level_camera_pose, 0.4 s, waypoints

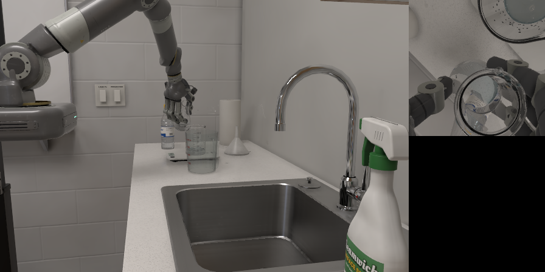R -96 143 1501, 14 89 43, -61 42 -67, 54, tips 0 -40 175, 30 20 178, 0 37 178, -30 29 178. Camera 1229, 0 16 99, 100 0 0
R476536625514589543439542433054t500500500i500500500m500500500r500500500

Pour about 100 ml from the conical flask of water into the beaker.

R476536625514589543439542433039t500522495i500488496m500485497r500490498
